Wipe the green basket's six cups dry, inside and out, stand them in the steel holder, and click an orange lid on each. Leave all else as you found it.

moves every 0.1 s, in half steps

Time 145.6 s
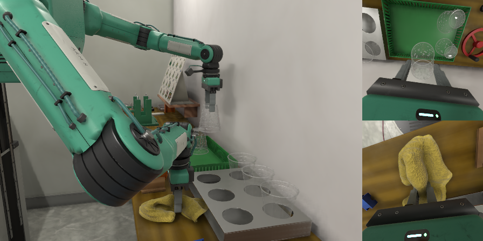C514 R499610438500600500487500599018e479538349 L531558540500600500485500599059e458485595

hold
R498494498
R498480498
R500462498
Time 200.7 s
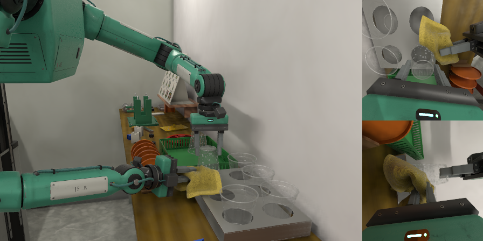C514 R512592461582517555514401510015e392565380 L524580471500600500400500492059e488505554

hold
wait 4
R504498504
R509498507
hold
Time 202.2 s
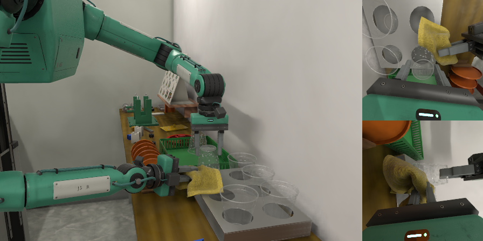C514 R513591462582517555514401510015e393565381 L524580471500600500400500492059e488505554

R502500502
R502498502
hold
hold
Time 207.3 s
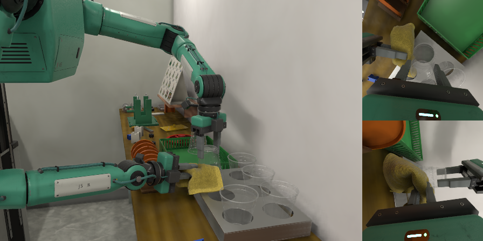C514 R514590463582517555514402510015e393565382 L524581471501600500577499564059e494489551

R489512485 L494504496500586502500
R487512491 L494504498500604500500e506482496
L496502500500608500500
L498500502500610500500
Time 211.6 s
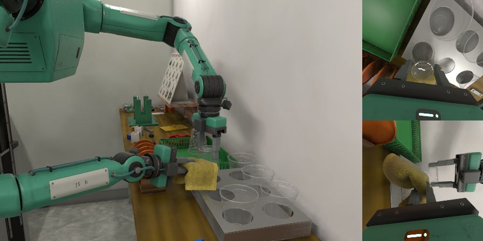C514 R509582458574524563516403518015e397564367 L523581471499600500558500418059e497482548

R470456470481470509500 L498488500
R474468476477470510500 L498476500
R479478481473472508500 L500470500
R485486485470474506500 L498472502500492498500
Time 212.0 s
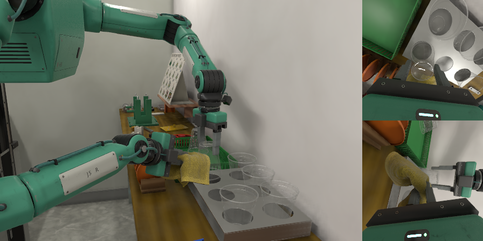C514 R504576453558540571517409538015e416557340 L524577471500600500559500419059e497480549

R487490487470474506500 L498482502500456498500
R487490487470474506500 L498494502500416500500e498508502
R487490485470474506500 L498498500500398502500
R487490485470474506500 L498498500498396500500e496514504
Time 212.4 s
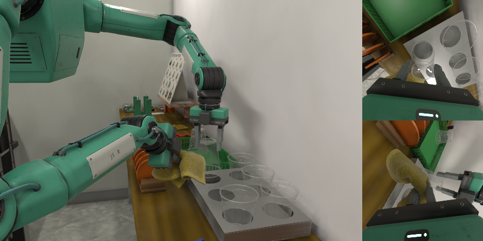C514 R501575449542558570512420559014e437547329 L524575471500600500595500469059e496481550

R487490485470474506500 L498498502500396500500
R487490485470474506500 L496498502500404500500e496512504
R487490483470474506500 L496490500498440502500
R487492483470474506500 L496480500496478504500
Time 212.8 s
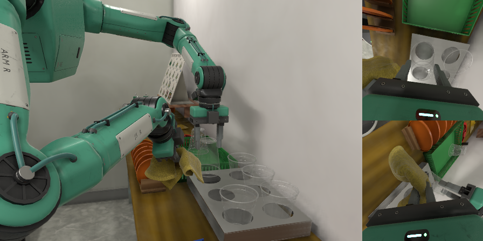C514 R498573445526574562502435576014e452538324 L523574471499600499597501525059e495483551

R487496485471476508500 L494468504493494509500
R489502485469478508500 L491458511489494515500
R489512487466480506500 L487462519487492517500
R491522487464484507500 L486470525485492519500
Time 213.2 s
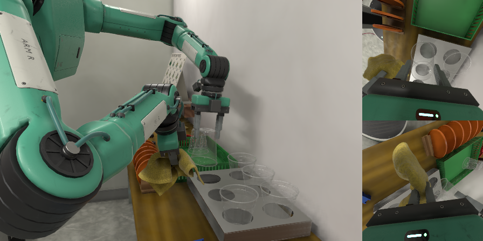C514 R496575442512588546492454589014e464534327 L522566473488599491595514529059e493481558

R491532489465488509500 L484478531483492519500
R493540488463490509500e547502547 L482482533485492519500e475506542
R493546490463492509500 L482486533485492519500e475506538
R495552492462494507500 L484486533485492519500
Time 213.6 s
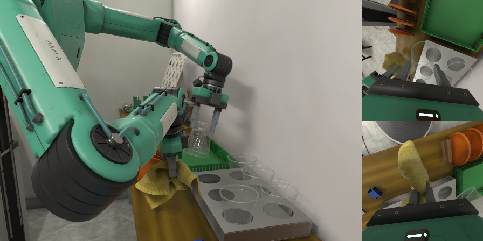C514 R495585439503598521488479597014e473535336 L518563481475594478589532533059e487482567

R495562492462496507500 L482486533485492519500
R495566492466498506500 L482484533485492519500
R496568494476498504500 L484484533485492519500
R498566496 L484484533485492519500
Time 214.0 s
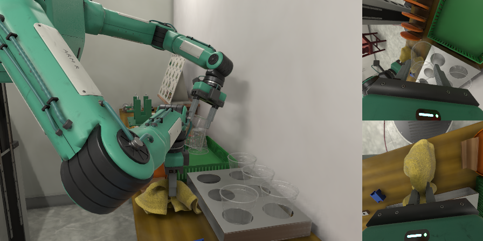C514 R495600438499600501487499599014e476539347 L515559488463586465581548533059e480485575

R498552498 L482486531485492521500
R498532498498500498531 L484484531485490519500
R498514498 L484484531485490519500
L484484533485492519500e479504520
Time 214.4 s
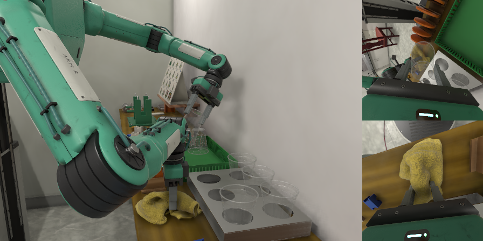C514 R495606438499600500486500599045e474541348 L512556496454575453570563532059e473488582

L484484531485492521500e479506518
R500496500 L486484527485492519500
R500480498 L488486523485492519500
R498460500502500498500 L487486521485492519500
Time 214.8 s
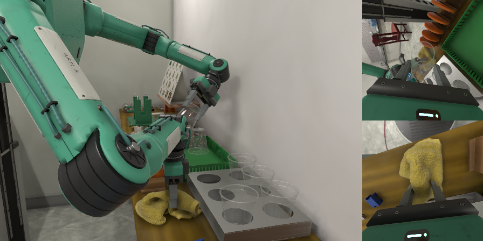C514 R495603438500600500486500599045e475541348 L510553502447562442558577528059e468490586

R497438508508506495500e511486489 L487488517485492519500
R497424516515514491500 L489488515485492519500
R496434522523518488500 L491488511485492519500
R494450527527520486500 L490490507487490519500
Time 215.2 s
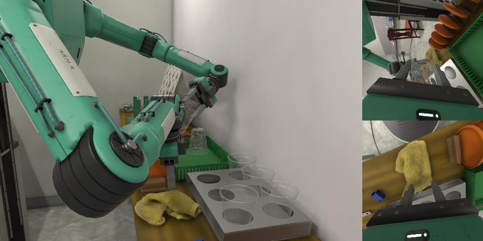C514 R494589442508599513497487599045e474539345 L508551505443546432544587522059e464493588

R496456526527522486500 L490492503487490521500
R496458526527522486500 L492492501485492519500
R496458528527522486500 L494494496485492519500e500516494
R496458526529522486503 L495494492485492519500
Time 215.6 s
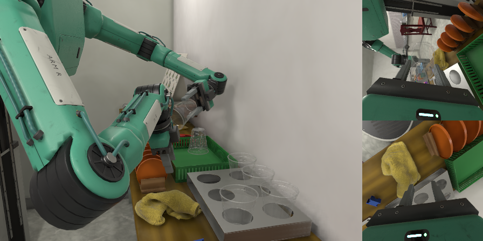C514 R494580449522593531511467594045e468542342 L507549505442529424529595515059e463497588

R494458527529520486500 L495494490485492519500e491532493
R496456526529518484506 L495494490485490519500e487544491
R494456529533516484500 L493496490483490519500e485546491
R494456529533512486508 L495496492485492519500e485546489
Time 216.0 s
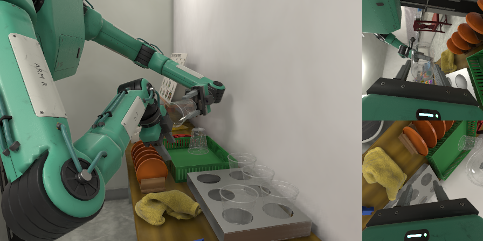C514 R493570455537580547517444581061e460546340 L506549504445512417514599505059e460505587

R494458529533508486500 L497494492485492519500e483546487
R494458529535504485510 L497494490485490519500e481546487
R492458527537502485500 L495496492487492517500e481544487
R492460527537500485511 L495496492487494515500e483540487
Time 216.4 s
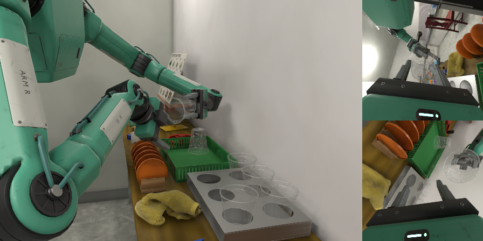C514 R492561462546560565513423562081e451549338 L506548502449495414500600495059e455515585

R492462527535496485500 L498496494491494511500e487532489
R492462525535496485512 L500496496495496508500
R492460525535496485500
R490462525535494487511
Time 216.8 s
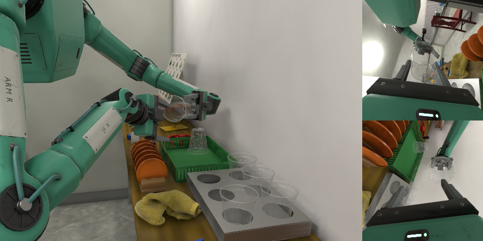C514 R491553468549536580502408540104e442551336 L506547502452490413495599491059e453519583

R490462523535494485500e464510505
R491462521533496486505
R493470517525496490500
R493482511518496495500
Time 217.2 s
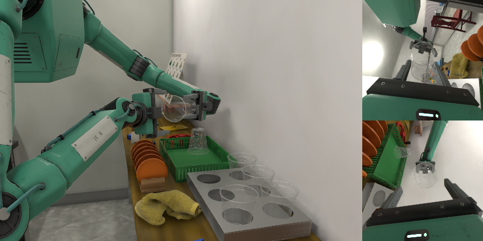C514 R489546472548513587493402519110e434554338 L506547502452490413495599491059e453519583

R496490504
R498496500502500498500
hold
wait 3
R496498498 L496498498
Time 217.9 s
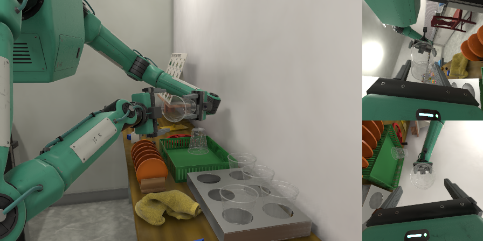C514 R489545473548511587492402517110e433555339 L506547502452490413495599491059e453519583

hold
hold
hold
R505500512500502500500
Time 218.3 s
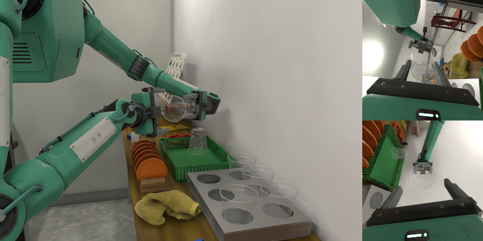C514 R489545473548511587492402517110e433555339 L506547502452490413495599491059e453519584

R510500525500504500500
R517502543500506500500 L498500498
R524502552500506500497
R523502546500504500500
